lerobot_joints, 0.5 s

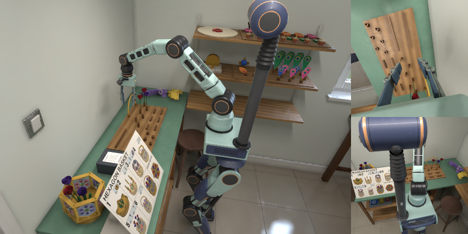R joints 12 43 -9 75 8 61 -113, 606 -172 223, 3 1 -100, 100 2 3, 56. Torso joints 383. Base. Camera 149 1045 970, 10 -83 -55, -99 -15 6
{"j1.pos": 11.7, "j2.pos": 43.2, "j3.pos": -8.9, "j4.pos": 75.4, "j5.pos": 8.2, "j6.pos": 60.8, "j7.pos": -113.3, "grip.pos": 40, "t1.pos": 382.8, "forward.pos": 0.0, "left.pos": 0.0, "turn_left.pos": 0.0}

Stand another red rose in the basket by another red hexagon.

{"j1.pos": 24.6, "j2.pos": 52.2, "j3.pos": -8.7, "j4.pos": 59.5, "j5.pos": 7.5, "j6.pos": 68.9, "j7.pos": -122.9, "grip.pos": 40, "t1.pos": 382.8, "forward.pos": 0.0, "left.pos": 0.1, "turn_left.pos": 0.0}
